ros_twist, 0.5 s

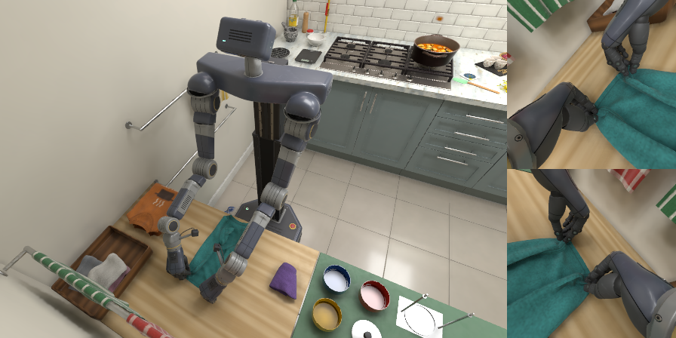R 608 -75 800, -6 12 -99, 89 47 1, 0, tips 15 38 126, 20 52 126, 5 53 126, -13 48 122, -28 49 109. L 625 56 798, -7 -12 -99, -84 54 -1, 0, tips 14 -40 124, 20 -53 126, 4 -49 124, -13 -47 122, -28 -49 109. Base. Camera 813 411 1899, -58 -33 -75, -44 90 -6

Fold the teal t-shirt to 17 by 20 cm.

right_twist: {linear: {x: -0.007, y: 0.000, z: 0.032}, angular: {x: 0.00, y: -0.05, z: -0.01}}
right_gripper: {position: 0.000}
right_thumb: {thumb_x: 0.000, thumb_y: 0.000, thumb_z: 0.000}
right_index: {index_x: 0.000, index_y: 0.000, index_z: 0.000}
right_middle: {middle_x: 0.000, middle_y: 0.000, middle_z: 0.000}
right_ring: {ring_x: 0.000, ring_y: 0.000, ring_z: 0.000}
right_little: {little_x: 0.000, little_y: 0.000, little_z: 0.000}
left_twist: {linear: {x: -0.011, y: -0.001, z: 0.035}, angular: {x: 0.00, y: -0.05, z: 0.00}}
left_gripper: {position: 0.000}
left_thumb: {thumb_x: 0.000, thumb_y: 0.000, thumb_z: 0.000}
left_index: {index_x: 0.000, index_y: 0.000, index_z: 0.000}
left_middle: {middle_x: 0.000, middle_y: 0.000, middle_z: 0.000}
left_ring: {ring_x: 0.000, ring_y: 0.000, ring_z: 0.000}
left_little: {little_x: 0.000, little_y: 0.000, little_z: 0.000}
cmd_vel: {linear: {x: 0.000, y: 0.000}, angular: {z: 0.000}}
